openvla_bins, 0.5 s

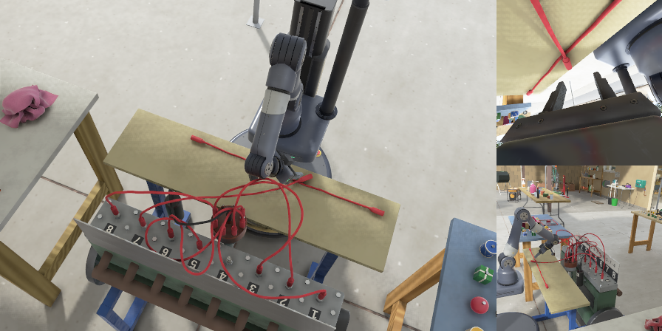R 155 8 1538, 55 4 83, -53 -75 39, 55. Base. Camera 1419, 4 -50 -87

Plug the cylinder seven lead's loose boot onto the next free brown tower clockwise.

155 135 139 134 150 144 128 128 128 128
